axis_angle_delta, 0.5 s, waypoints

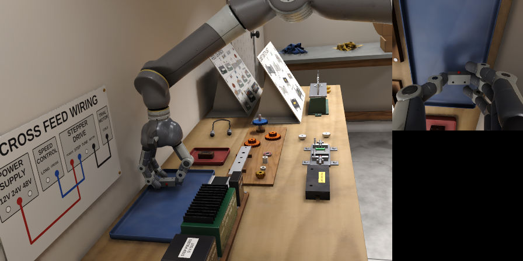R 744 267 38, 0 0 -100, 90 44 0, 44, tips 0 -32 175, 30 24 177, 0 36 179, -30 24 177. Base. Camera -36 990 520, 64 -70 -32, -76 -64 -11

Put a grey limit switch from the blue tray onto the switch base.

position: -1.9 -3.0 4.8; rotation: 0.08 -0.48 -0.88 13.4; gripper: 2.9; thumb: 0.0 0.9 -0.2; index: 0.0 0.0 0.0; middle: 0.0 -1.3 -0.3; ring: 0.0 0.0 0.0
base: 0.0 0.0 0.0
